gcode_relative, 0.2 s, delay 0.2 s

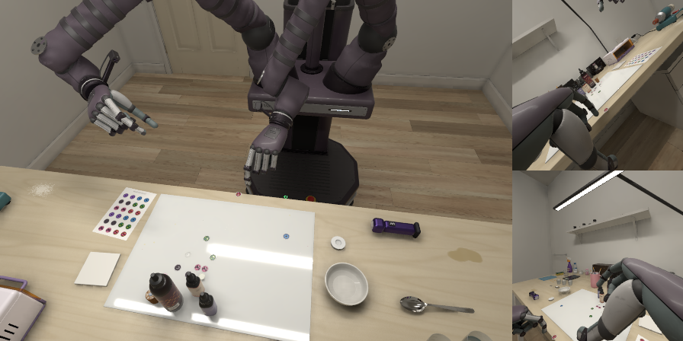R 582 -372 943, 11 80 -59, 84 24 49, 51, tips 15 -4 140, 15 89 140, 6 35 80, -9 33 70, -22 32 63. L 530 -126 752, 37 -13 -92, -86 32 -39, 50, tips 15 3 140, 15 -89 141, 6 -35 80, -8 -32 70, -22 -31 62. Camera 1041 -12 1338, -66 -15 -73, -18 98 -4

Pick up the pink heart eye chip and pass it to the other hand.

T1 G91 G1 X0.0 Y0.0 Z0.0 A0.0 B0.0 C0.0 S26.1
T1 M100 (thumb) 0.0 7.6 -6.9
T1 M100 (index) 0.0 -6.8 -4.8
T2 G91 G1 X3.8 Y-3.7 Z0.8 A-1.1 B-3.0 C0.0 S26.2
T2 M100 (thumb) -0.1 -3.1 0.0
T2 M100 (index) 0.0 7.7 0.0
